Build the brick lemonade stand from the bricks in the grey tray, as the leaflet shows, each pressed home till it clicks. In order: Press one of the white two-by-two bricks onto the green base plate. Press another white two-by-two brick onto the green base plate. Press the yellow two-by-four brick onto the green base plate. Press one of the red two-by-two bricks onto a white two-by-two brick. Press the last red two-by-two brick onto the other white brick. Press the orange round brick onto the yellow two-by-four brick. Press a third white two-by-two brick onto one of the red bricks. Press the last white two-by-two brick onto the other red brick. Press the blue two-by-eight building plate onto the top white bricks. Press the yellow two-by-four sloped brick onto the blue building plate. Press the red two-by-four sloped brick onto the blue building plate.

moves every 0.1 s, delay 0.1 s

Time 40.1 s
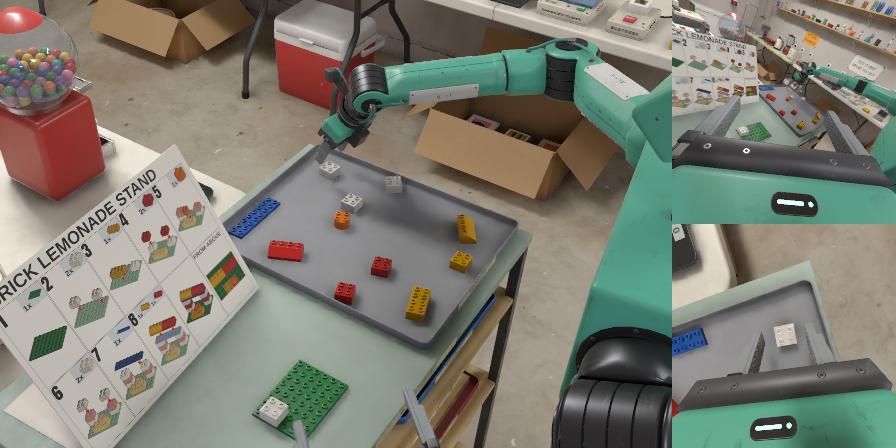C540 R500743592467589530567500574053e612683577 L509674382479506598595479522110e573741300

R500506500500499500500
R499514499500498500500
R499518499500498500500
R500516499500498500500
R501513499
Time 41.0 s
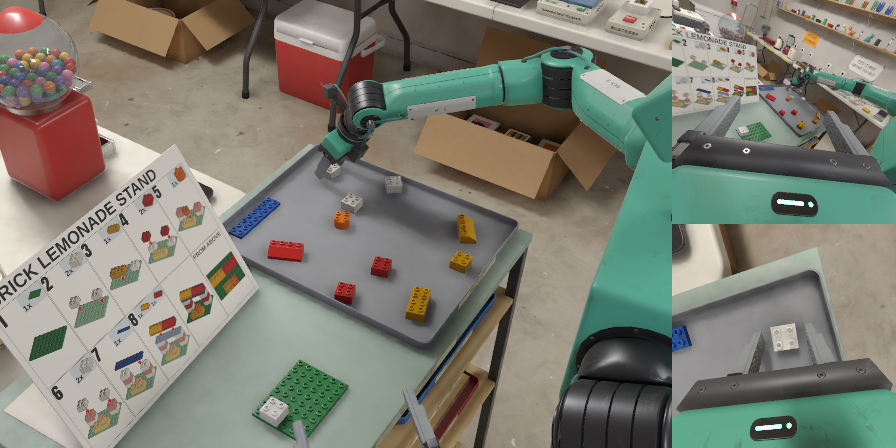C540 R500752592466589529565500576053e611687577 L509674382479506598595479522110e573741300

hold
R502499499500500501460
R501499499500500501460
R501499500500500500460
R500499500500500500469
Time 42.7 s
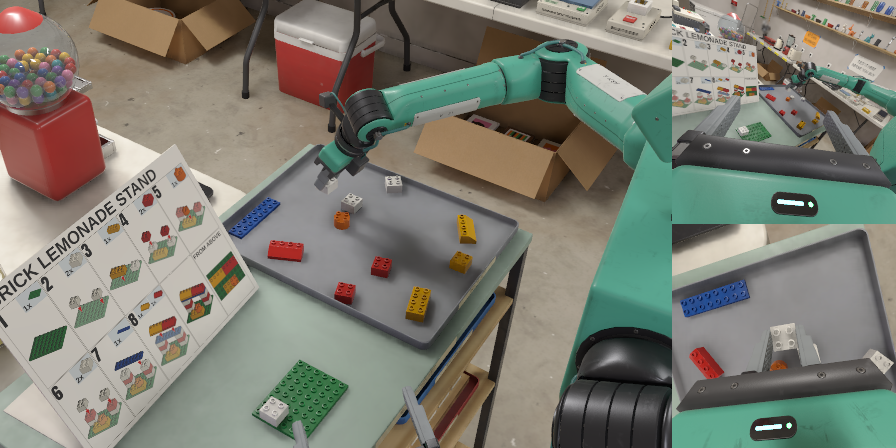C540 R498740559465589529563500578030e605684576 L509674381479506598595479522110e573741300

R499501443e476504491
R499501443500498499500e472502489
R498500443e470504487
R499501443500498500500e470506485
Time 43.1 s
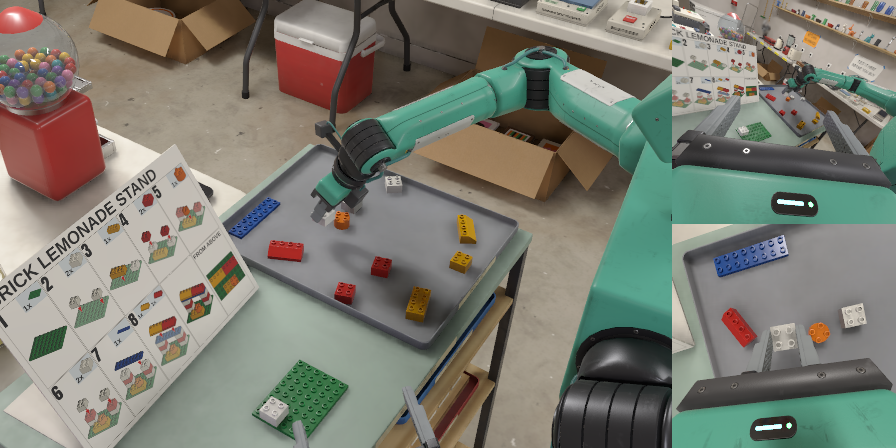C540 R497741538464589528561500579030e597685573 L509674381479506598595479522110e573741300

R499501443499498500500e469507483
R499501443500498500500e468508481
R499501443500498500500e466507478
R499501444500498500500
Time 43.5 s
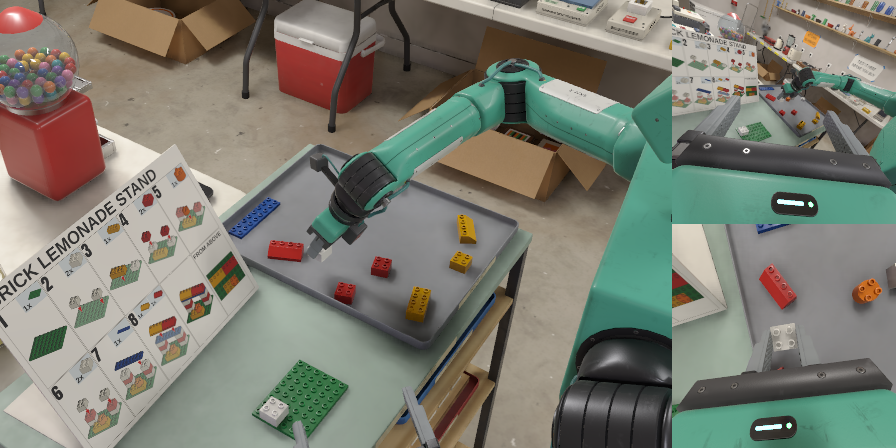C540 R496741512463589527559500581030e581688564 L509674381479506598595479522110e573741300

R499501444499498500500
R500501444499498500500
R499500444500498500500
R499501444
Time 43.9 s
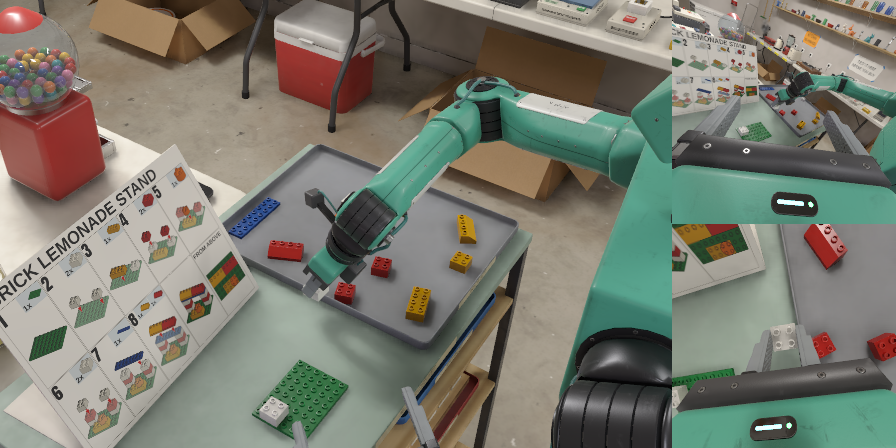C540 R494742488463589525557500582030e567691552 L509674381479506598595479522110e573741300

R499502445500499500500
R500502447e471505463
R500503453500499500500e475503466
R500505461500499500500
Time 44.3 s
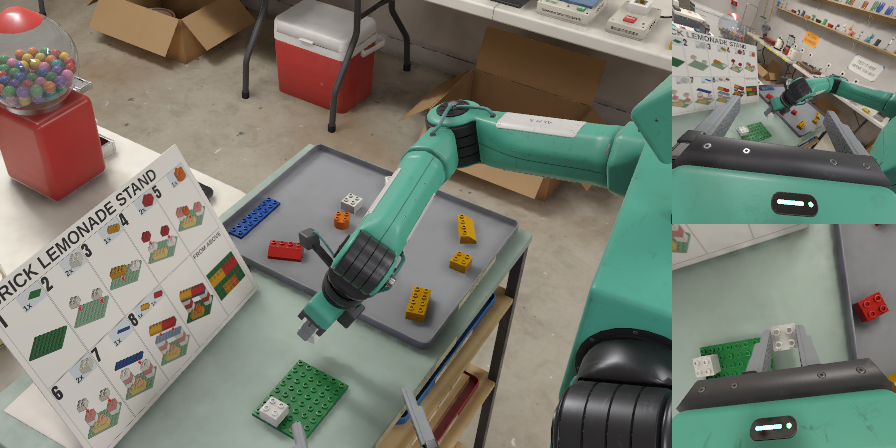C540 R493743466462589526556500583030e554694537 L509674381479506598595479522110e573741300

R500508472499499500500
R501510483
R501508491
hold
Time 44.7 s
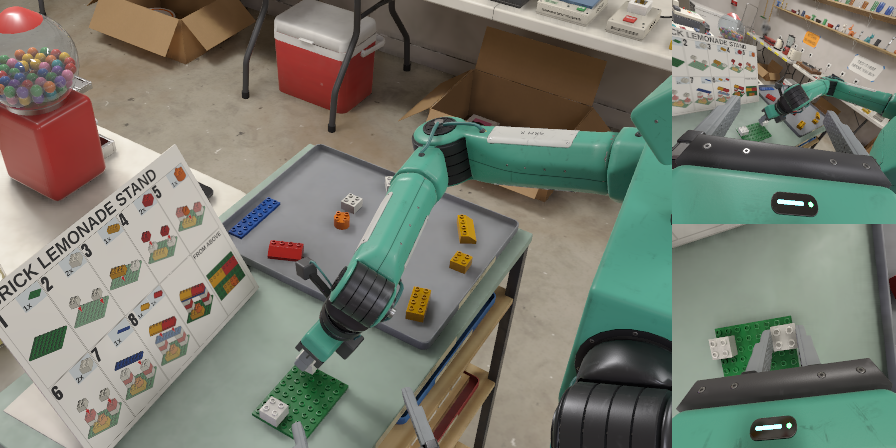C540 R493747458462589525555500583030e551696530 L509674381479506598595479522110e573741299

hold
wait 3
R502499501
hold
hold
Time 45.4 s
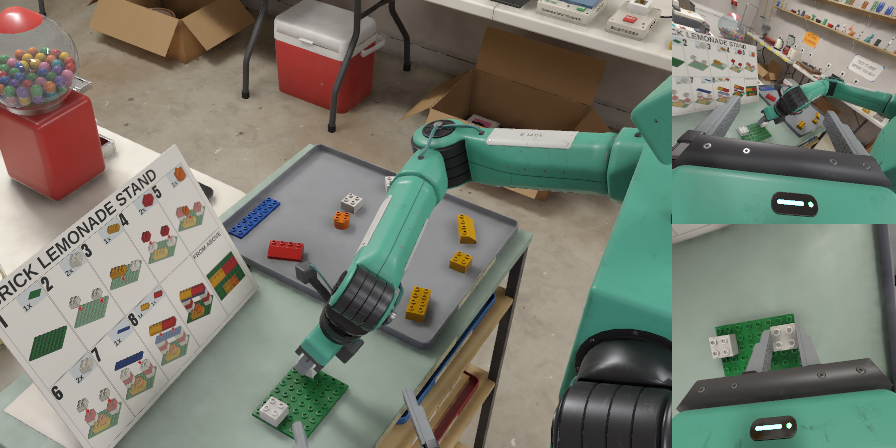C540 R493747458462589524555500584030e551697530 L509674381479506598595479522110e573741300

hold
R501503501
R501507500
R501507500
R501504500
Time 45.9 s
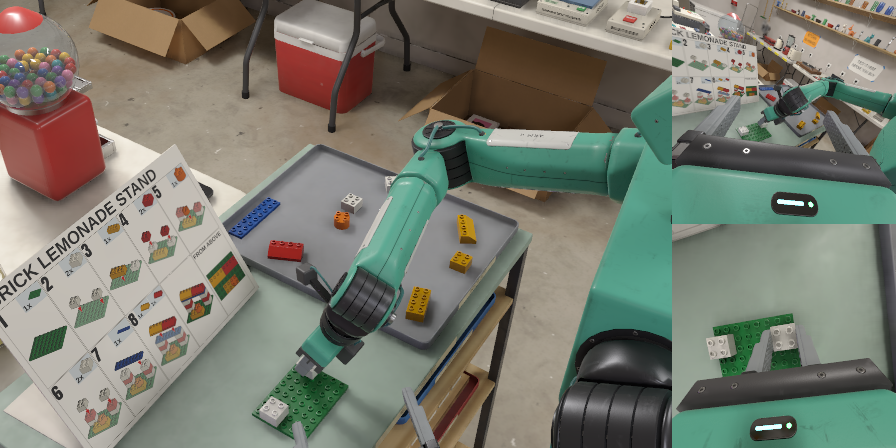C540 R493749458462589524555500584030e551698530 L509674381479506598595479522110e573741300

hold
R501501501
R501501501
R502502500
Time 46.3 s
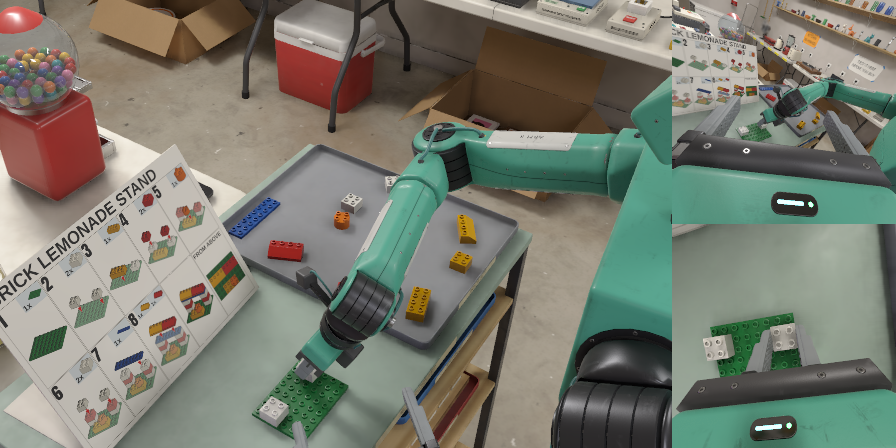C540 R493750458462589524555500584030e551698530 L509674381479506598595479522110e573741300

hold
hold
R501501500500500500500
hold
hold
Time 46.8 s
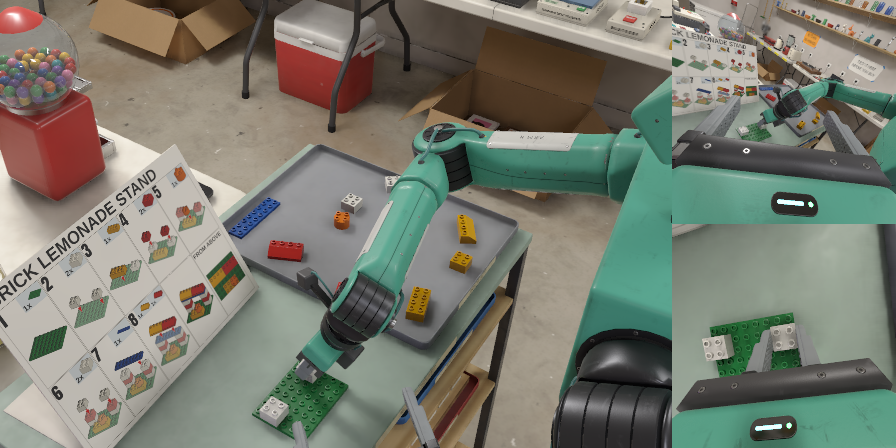C540 R493750458462589525555500583030e551698530 L509674381479506598595479522110e573741300

R501503501
R501505501
R501506501
R501507500
R501507500
R501509500
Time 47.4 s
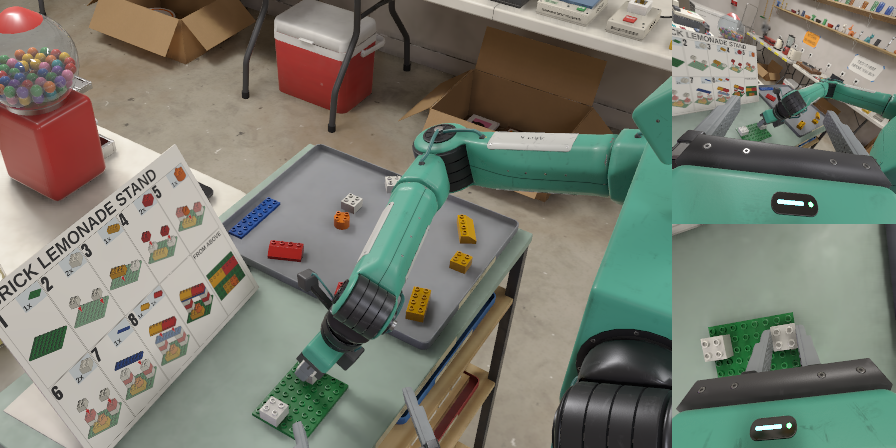C540 R493751458461589525555501583030e551699530 L509674381479506598595479522110e573741300

hold
hold
R501504501500500499514
R501500501
R500495500
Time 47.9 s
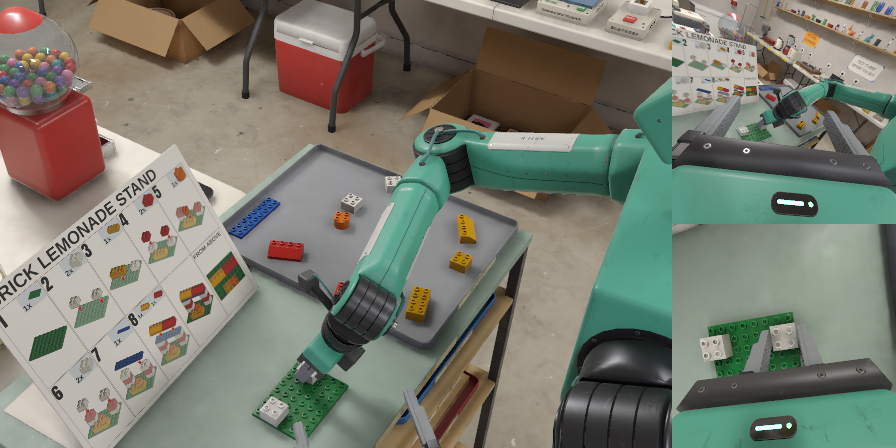C540 R493752458462589525555500584044e551699529 L509674381479506598595479522110e573741300

R502495500
hold
hold
hold
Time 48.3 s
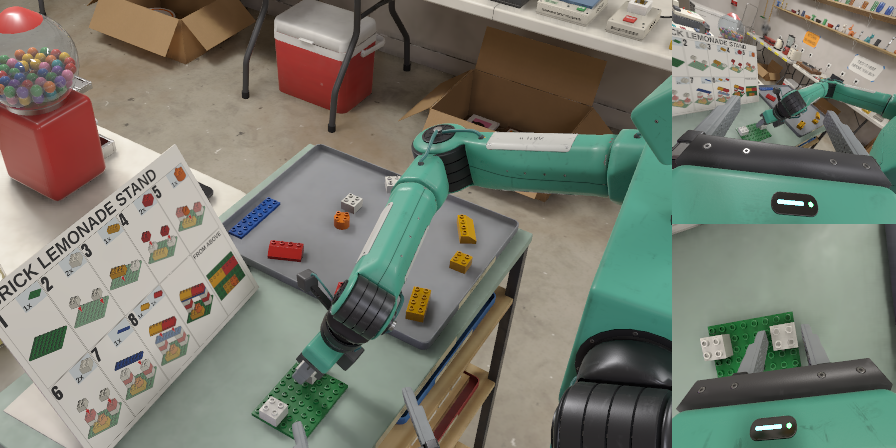C540 R493751458462589525555500583044e551699530 L509674381479506598595479522110e573741299

R503490502
R506480505500500500503
R515475512499498500500
R525476519499496499514
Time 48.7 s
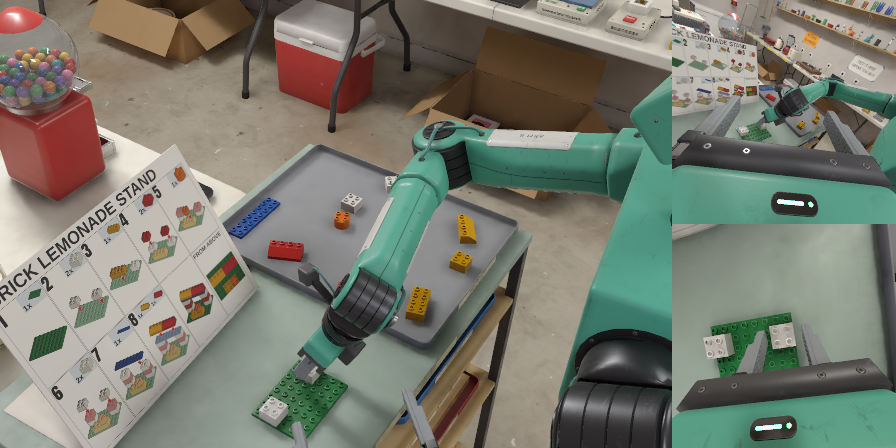C540 R494746459462589525555500584047e552696533 L509674381479506598595479522110e573741300

R534482527499494498500
R538488532499493498515
R541494534499492497500e534493542
R543497534499492497510e538493542
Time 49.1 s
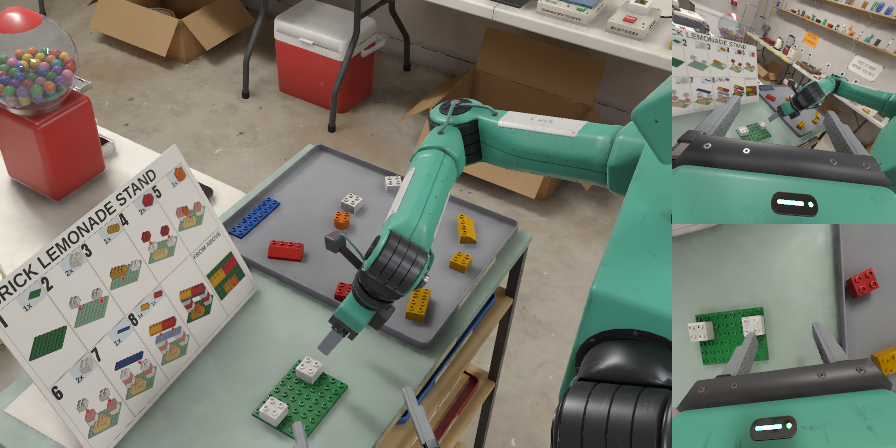C540 R506740468462590521549501587076e560693544 L509674381479506598595479522110e573741300

R543499533499492497500e541494540
R542500533499492497500e545495538
R539500532499493497500e545494533
R537502529499494497500e545494530
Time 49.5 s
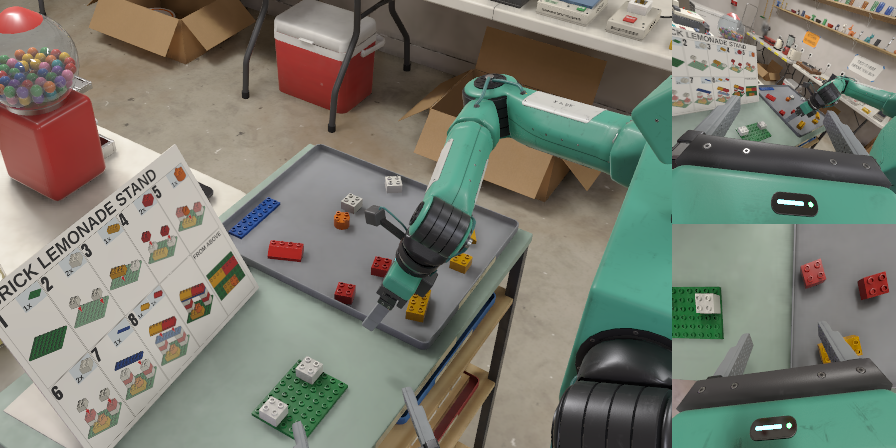C540 R526739483464592514537500593086e582690564 L509674381479506598595479522110e573741300

R532503525500495498500
R526504520500496498500
R518507514
R512508509500499499500
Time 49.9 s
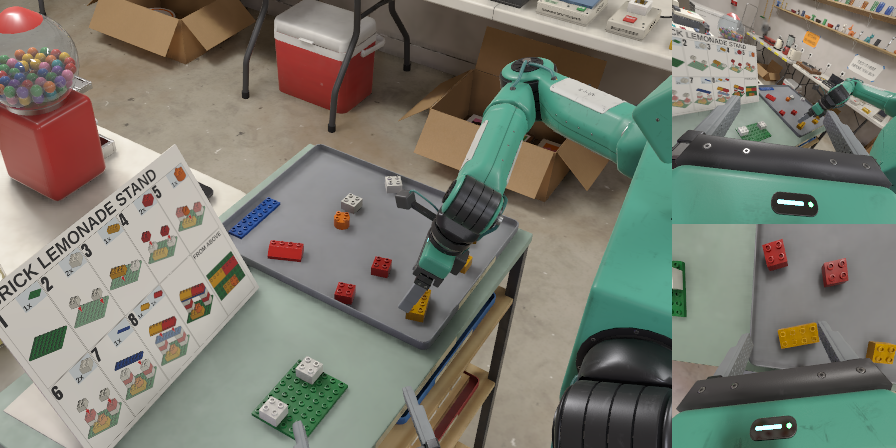C540 R537740492465593511531500595086e594689571 L509674381479506598595479522110e573741300

R505505504
R502501501
hold
hold
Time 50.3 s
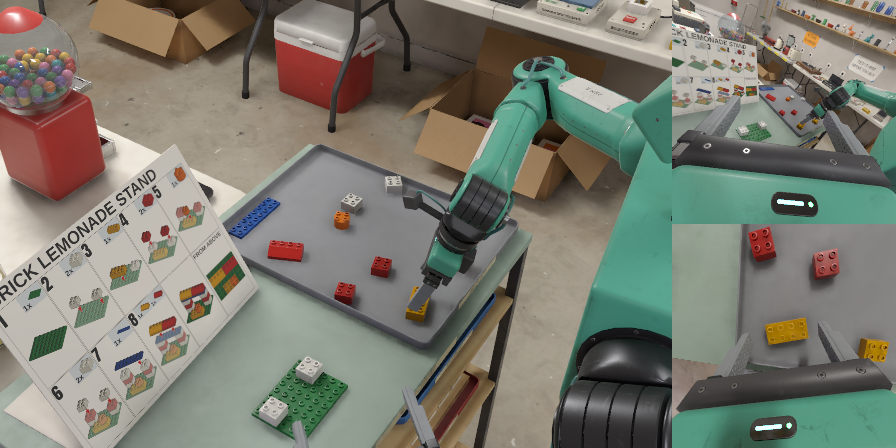C540 R540743494466593511530500595086e599690572 L509674381479506598595479522110e573741300

R500507502
R499515503500499500500
R500518502
R500516501500499501500
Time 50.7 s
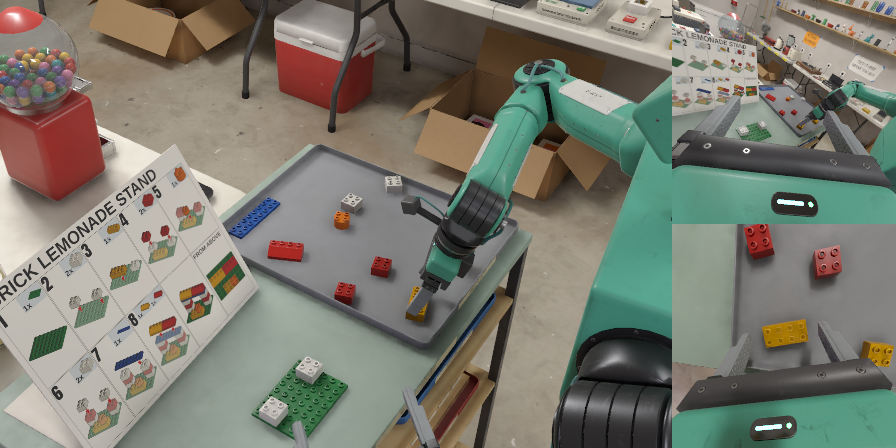C540 R539748495466594510529500596086e600692572 L509674381479506598595479522110e573741300

R501513500
R501509500
R501504500
hold
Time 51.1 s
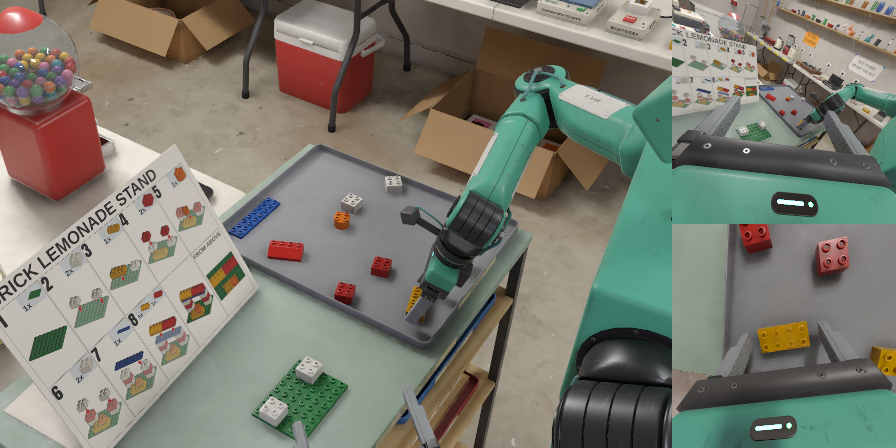C540 R539752495465593510528500596086e601695572 L509674381479506598595479522110e573741300

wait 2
R501499500500500500460
R501499500500500500460
R501499500500500500460
R501500500500500500460
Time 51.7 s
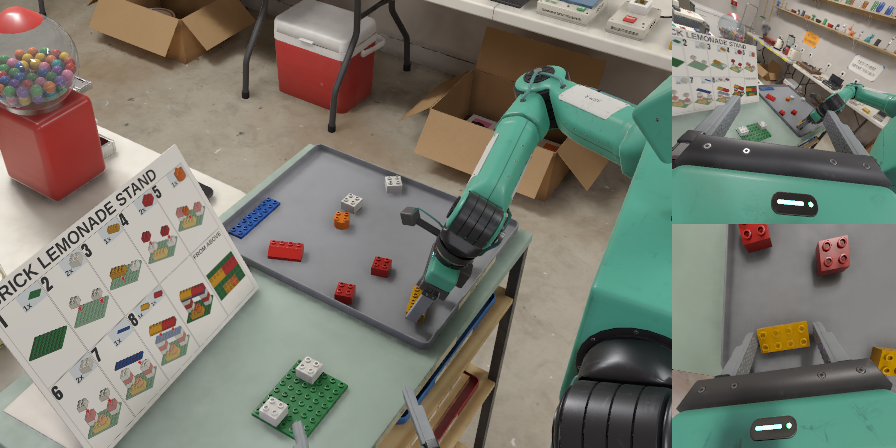C540 R539752495466593510528500596063e601695572 L509674381479506598595479522110e573741300

R501500500500500500490
R501500500500500500490
R500494499500500500490
R499485497e493490500
R495478491
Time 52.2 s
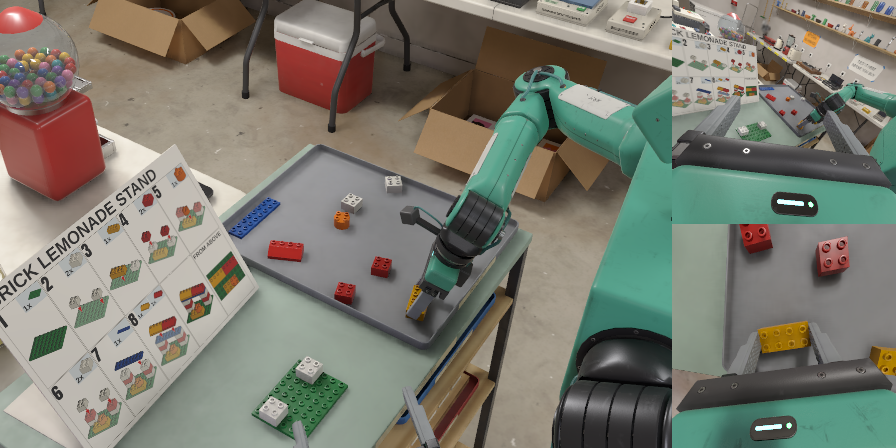C540 R539749495466593510528500596062e600693572 L509674381479506598595479522110e573741300

R487474482500502500500
R479478472500504500500
R473486464500506500500
R470493459500506500500e445504464
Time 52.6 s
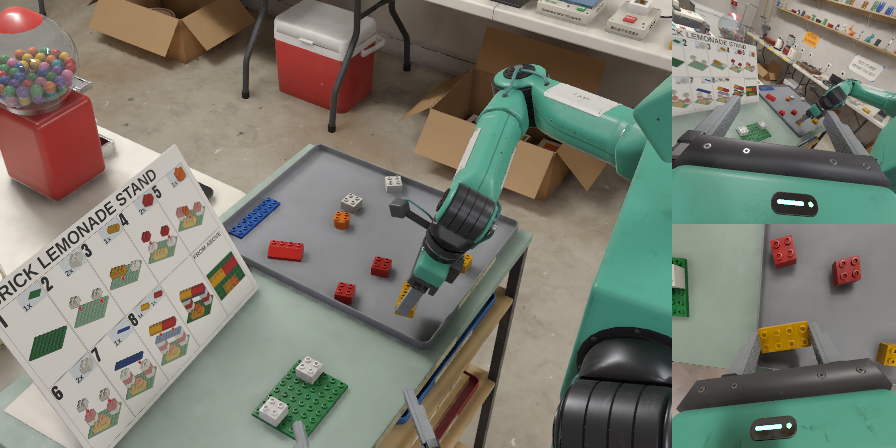C540 R531741484466593512533500594062e583692564 L509674381479506598595479522110e573741300

R469498458500507500500e448504461
R469500458500507500500
R469502459500507500500
R470502459500507501500
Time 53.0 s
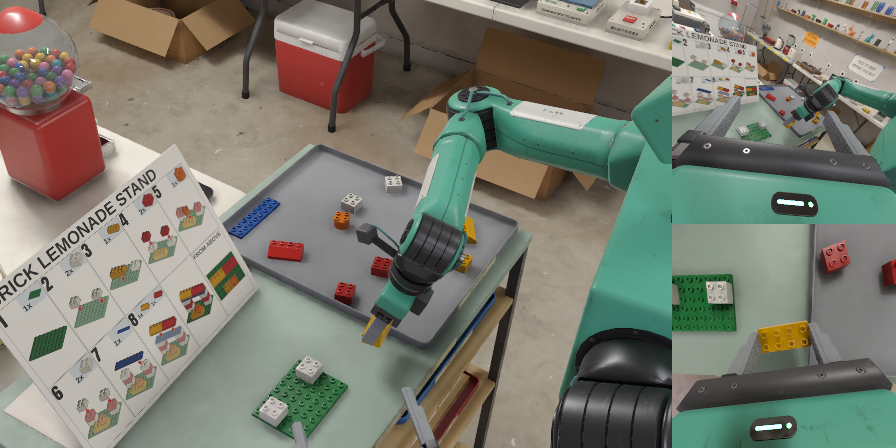C540 R519741469468594515542499591062e567693552 L509674381479506598595479522110e573741300

R470502459499507501500
R470502460499507501500
R472503463500506500500
R476505468500505500500
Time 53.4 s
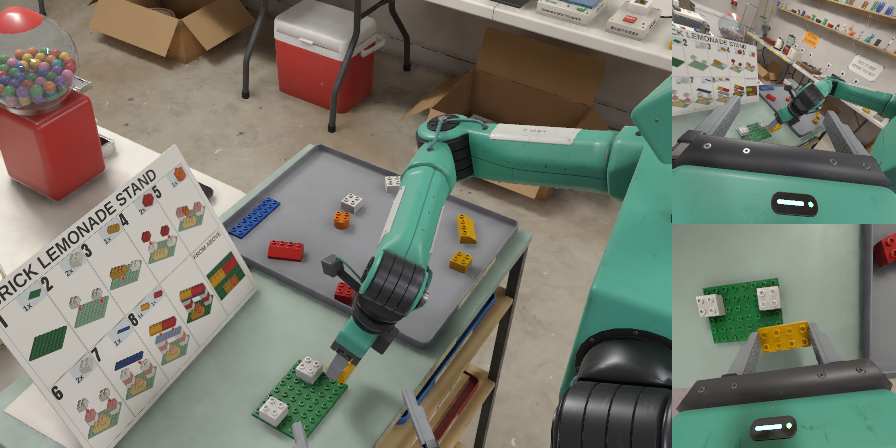C540 R505742452470594518551500586062e552696533 L509674381479506598595479522110e573741300

R480507473500503501500
R486508481499502501500
R492509488
R496508494
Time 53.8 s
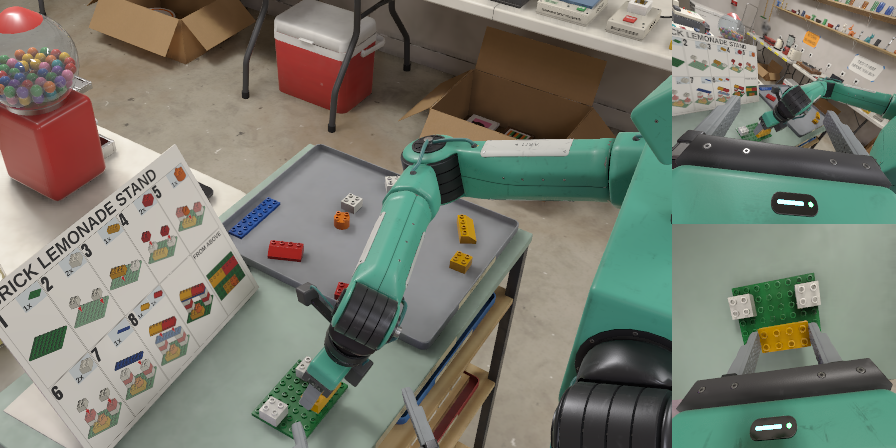C540 R497746442470594520555500584062e546698520 L509674381479506598595479522110e573741300

R499504498
hold
hold
R501502501
R501505501
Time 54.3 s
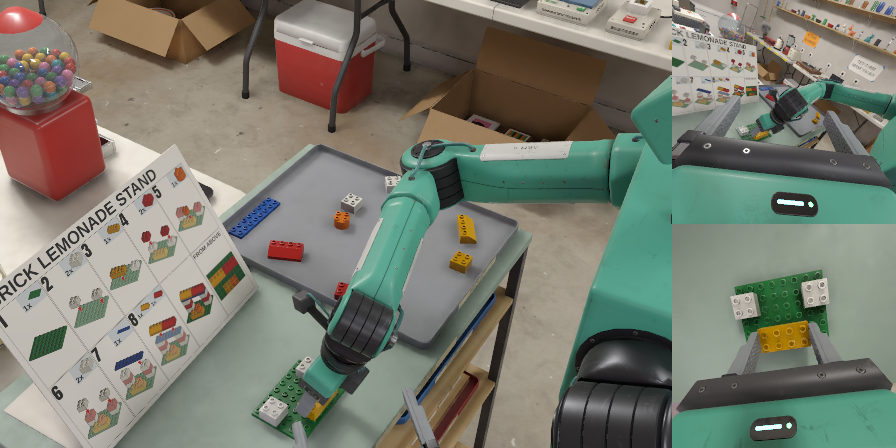C540 R496747441470593519554500584062e545699518 L509674381479506598595479522110e573741300

R501506501
R501504501
R501502500
R502501500
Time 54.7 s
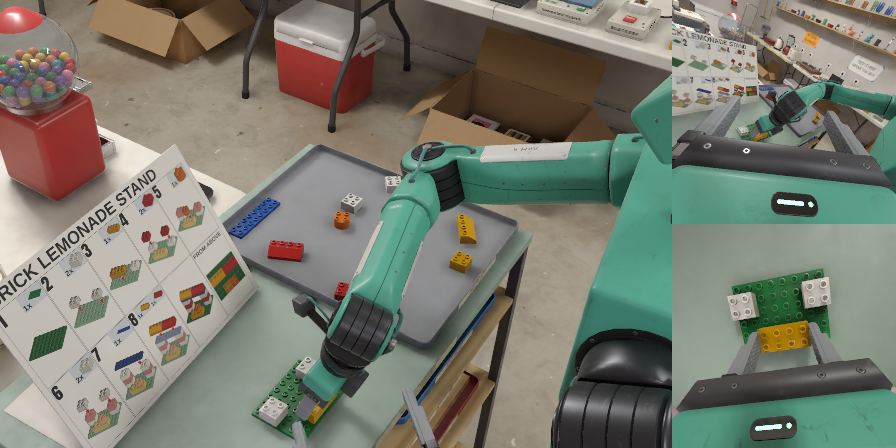C540 R496750441470593519554500584062e546700518 L509674381479506598595479522110e573741300

R502501500
R501502501
hold
hold
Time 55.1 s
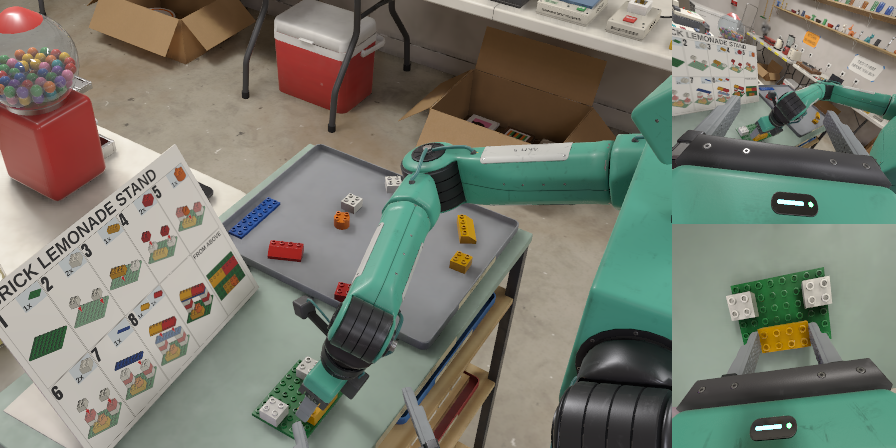C540 R496750441470593519554500584062e546700518 L509674381479506598595479522110e573741300

hold
R501503501
R501505501
R501507501
R501510501
R501512501
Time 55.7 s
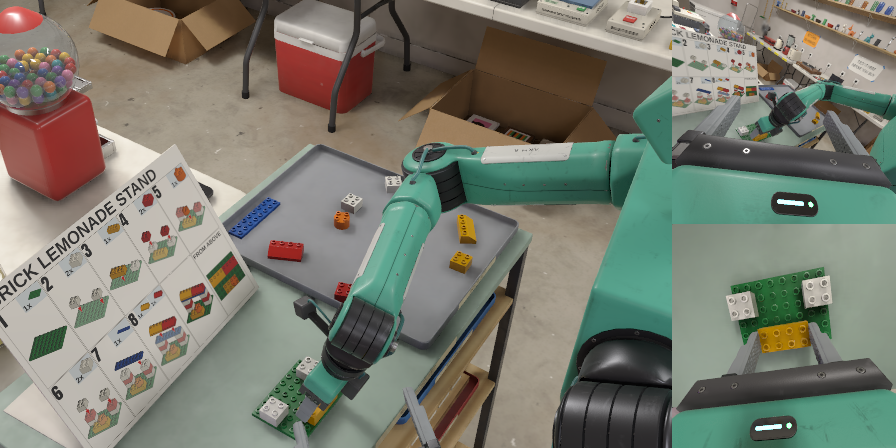C540 R496751441469593519554500584062e546701518 L509674381479506598595479522110e573741300

R501511501
R501512501
R501512501500500499500
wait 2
R501505501500500499514
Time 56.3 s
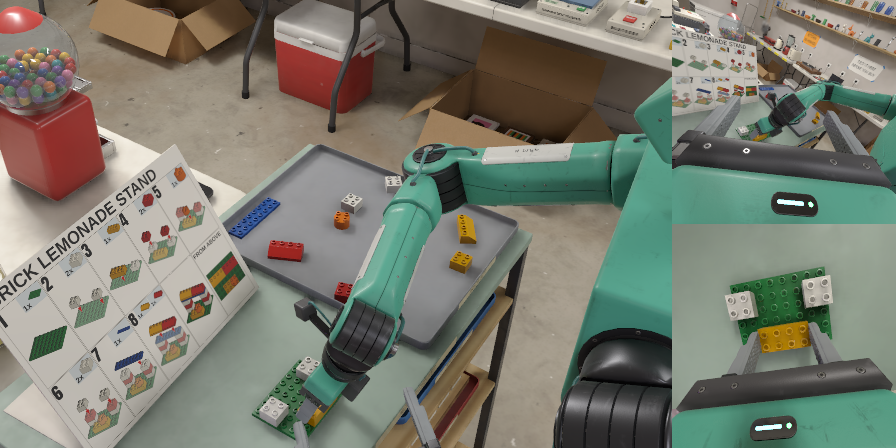C540 R496751441469593520554500584062e546701518 L509674381479506598595479522110e573741300

R501500501
R500497501
hold
hold
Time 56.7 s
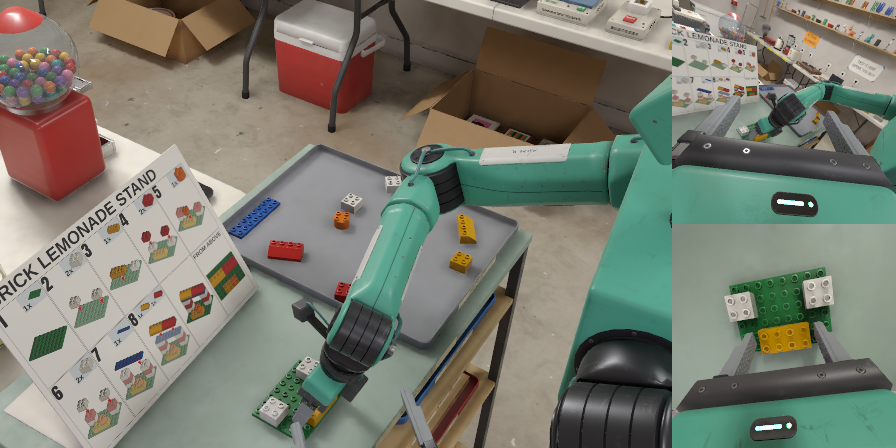C540 R496751441470593520554499584076e546701518 L509674381479506598595479522110e573741299

hold
hold
R502489503
R503480507
R507475518500499501500
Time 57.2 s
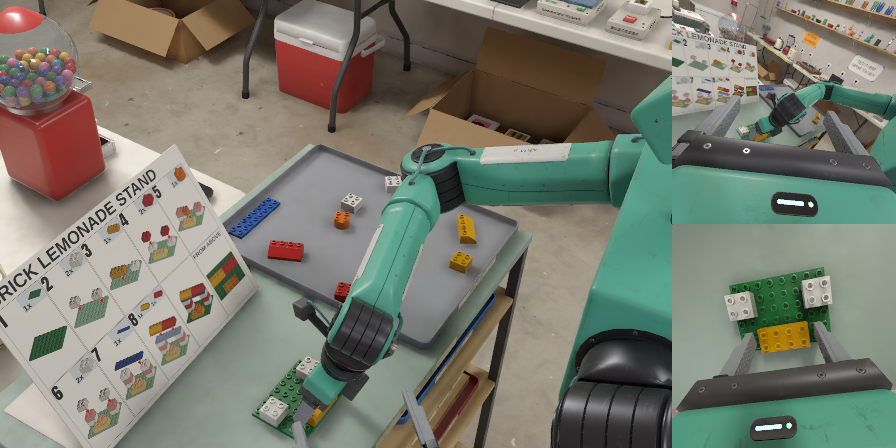C540 R497748442470593520554500584076e546699519 L509674381479506598595479522110e573741300

R511477529500498501494
R515481541500497500500
R517489547500496500496
R518495550500495500500e529491548
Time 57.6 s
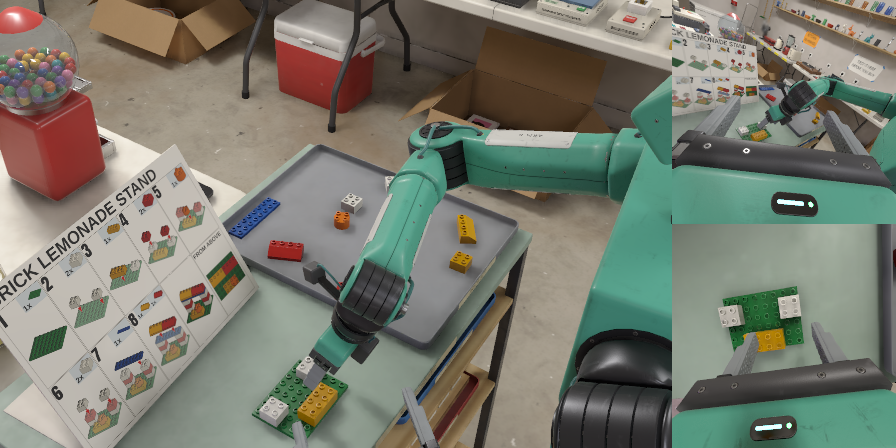C540 R501740455469593519552500586066e553695534 L509674381479506598595479522110e573741300

R518498551500494500495
R518499551500494500500
R519499550500494501496
R518499550501495501500
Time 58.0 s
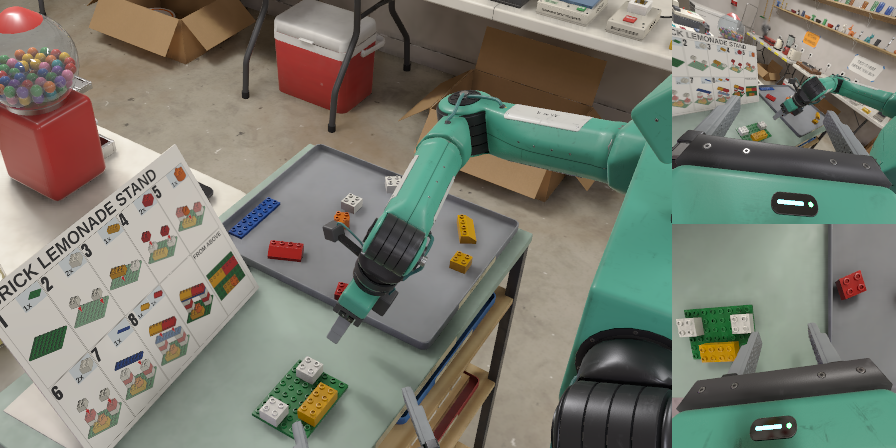C540 R509740476467593516544500590057e569692554 L509674381479506598595479522110e573741300

R518499550501495500497
R518499550500494500500e549489536
R518500550500494500500e551488533
R517500548500496501500
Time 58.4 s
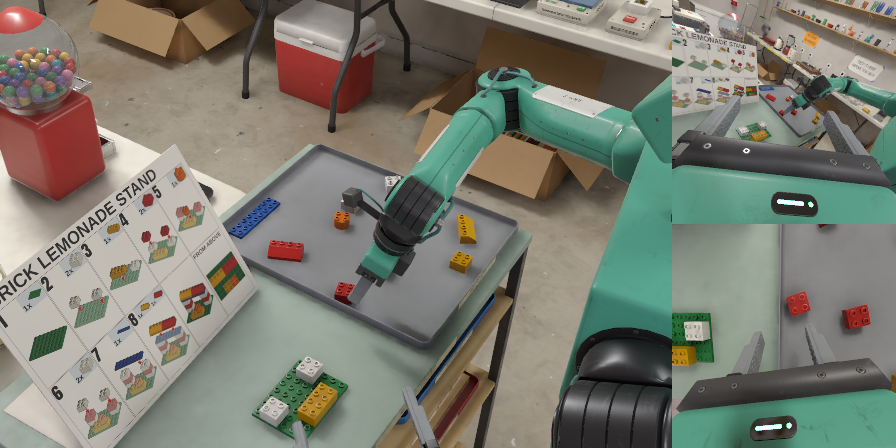C540 R515739494466593514538500593054e584689565 L509674381479506598595479522110e573741300

R516501544500497501500
R514503538501497500500
R511505530501497500500
R508507521
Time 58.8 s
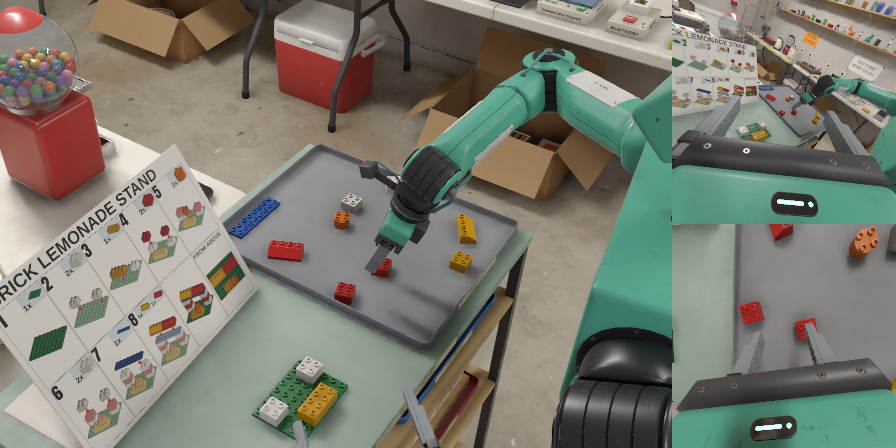C540 R523741513464593512532500595054e607686576 L509674381479506598595479522110e573741300

R505507513
R503505506
hold
hold
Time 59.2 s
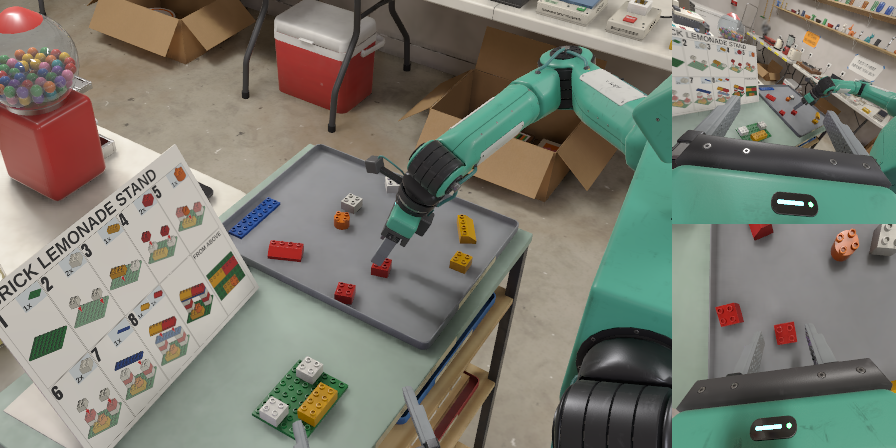C540 R524743518464593512531500595054e611687577 L509674381479506598595479522110e573741300

hold
hold
hold
R500499499
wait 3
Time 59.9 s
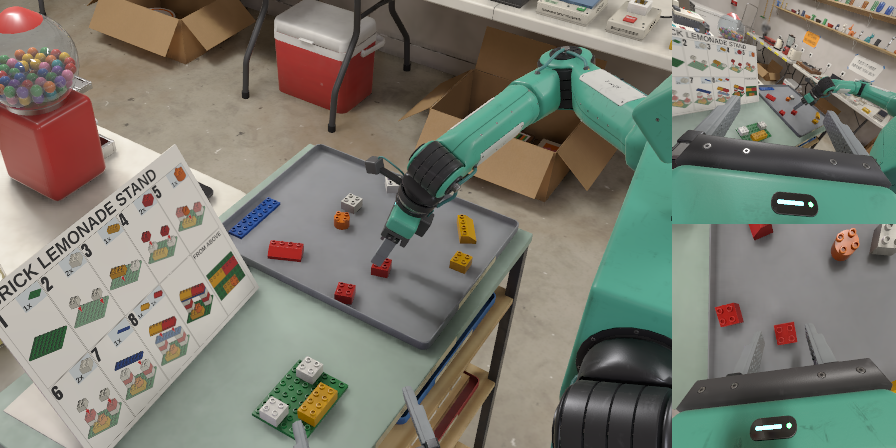C540 R524743518464593512531500595054e611687577 L509674381479506598595479522110e573741300

R501507500
R500515500500499500500
R500519499e499506499
R500517500e499504499
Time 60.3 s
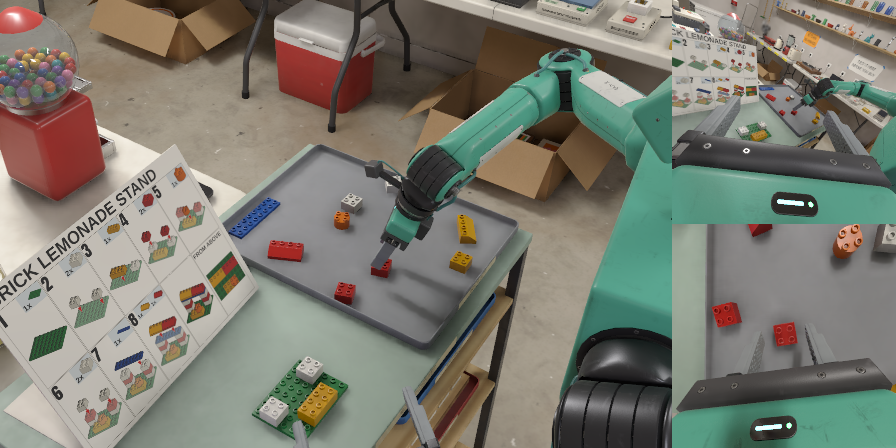C540 R524747518464593511530500595054e610689576 L509674381479506598595479522110e573741300

R501513500
R501509500
R502505500
hold
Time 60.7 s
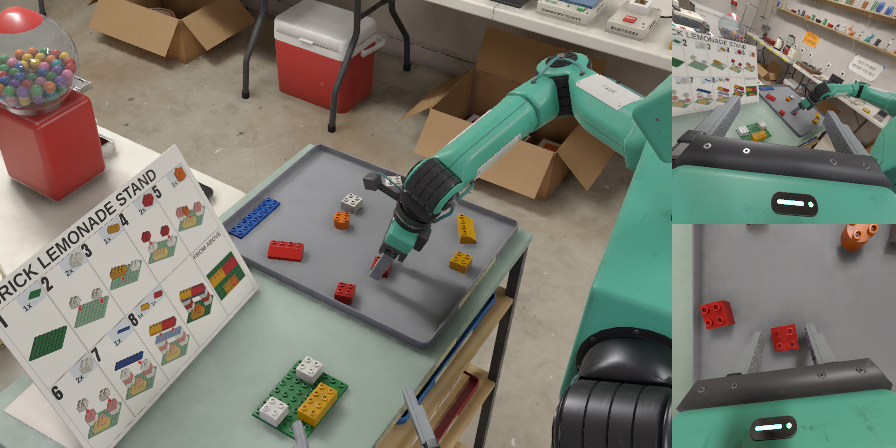C540 R524753518464593511530500595054e610690576 L509674381479506598595479522110e573741300

hold
hold
R500499500500500500460
R500499500500500500460
R501499500500500500460
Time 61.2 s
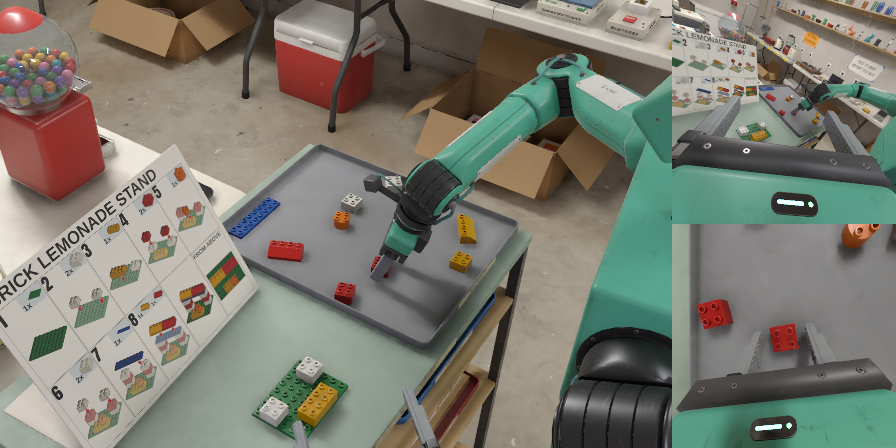C540 R524753518464593511530500595042e610690576 L509674381479506598595479522110e573741300

R501499499500500500469
hold
hold
R501494499
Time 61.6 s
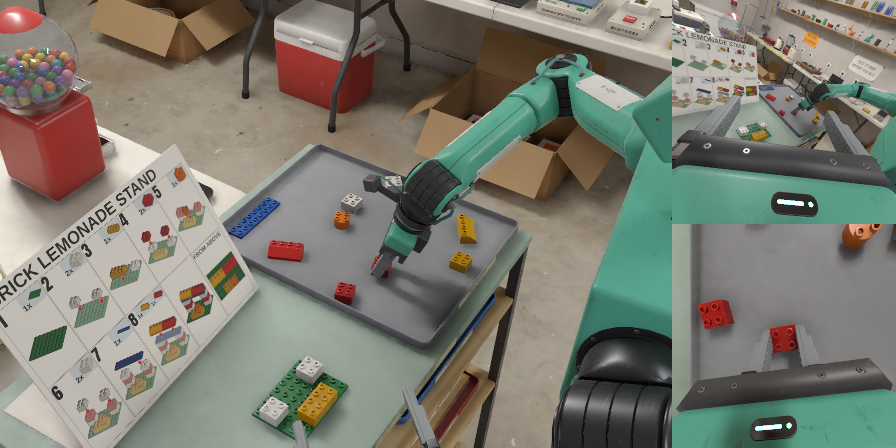C540 R524753518464593511530500595030e610690576 L509674381479506598595479522110e573741300

R500485498
R496477491
R490473480500501500500
R484476468500502500500
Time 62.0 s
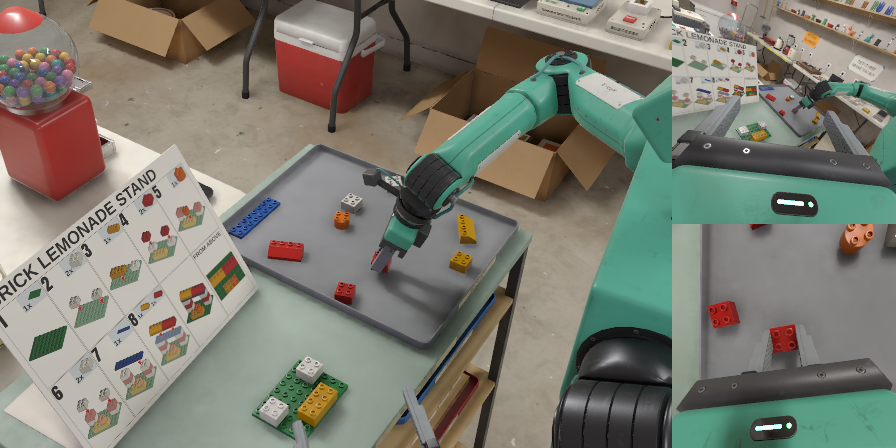C540 R523748517464593511530500595030e609688576 L509674382479506598595479522110e573741300

R480483459500504500500e450498481
R477490454500504500500
R476494453500504500500
R476497454499505500500
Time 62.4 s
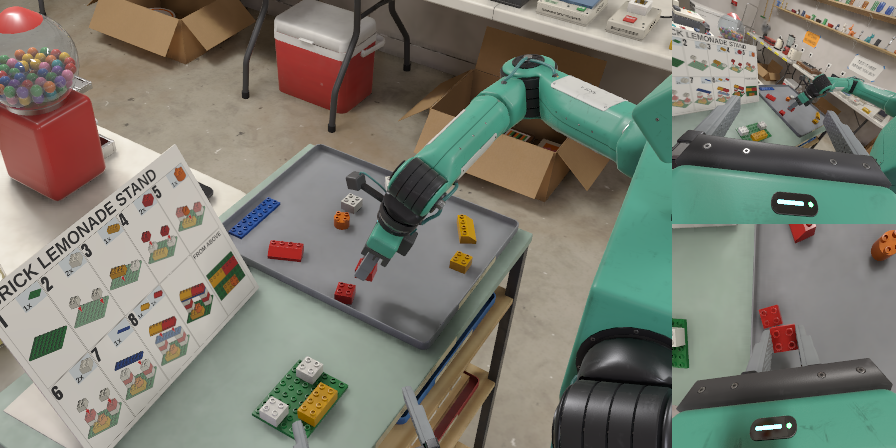C540 R513740499465593513535499594030e584689566 L509674381479506598595479522110e573741300

R477498454499505501500
R477499453500505501500
R477499453500505500500
R476498453500506500500e459501457
